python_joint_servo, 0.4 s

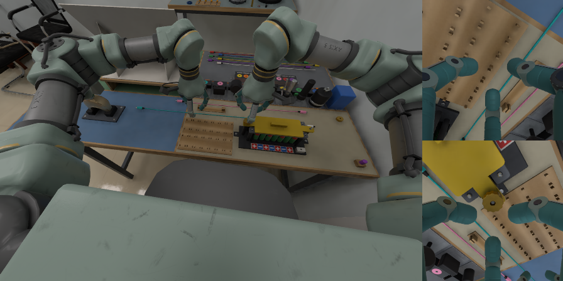R joints 91 25 -81 109 -129 123 106, 447 -77 138, 0 -1 -100, -43 90 -1, 36, tips 0 -26 132, 23 12 132, -22 13 132. L joints 90 33 -86 107 -127 114 96, 474 132 102, 0 0 -100, 50 87 0, 36, tips 0 26 146, 22 -13 146, -23 -13 147. Torso joints 298. Base. Camera 94 10 517, 51 7 -86, 14 -99 0
right.servo_j([1.587, 0.442, -1.412, 1.903, -2.254, 2.142, 1.847])
right.gripper.move(0.036)
right.move_thumb(0.000, -0.026, 0.132)
right.move_index(0.023, 0.012, 0.132)
right.move_middle(-0.022, 0.013, 0.132)
left.servo_j([1.567, 0.573, -1.506, 1.862, -2.221, 1.998, 1.680])
left.gripper.move(0.036)
left.move_thumb(0.000, 0.026, 0.146)
left.move_index(0.022, -0.013, 0.146)
left.move_middle(-0.023, -0.013, 0.147)
torso.move(0.298)
base.move(0.000, 0.000, 0.000)

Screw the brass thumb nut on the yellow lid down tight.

right.servo_j([1.588, 0.441, -1.412, 1.906, -2.255, 2.143, 1.851])
right.move_index(0.022, 0.012, 0.132)
right.move_middle(-0.022, 0.014, 0.132)
left.servo_j([1.567, 0.575, -1.505, 1.866, -2.221, 1.998, 1.682])
left.move_middle(-0.023, -0.014, 0.147)
base.move(-0.002, 0.005, -0.031)
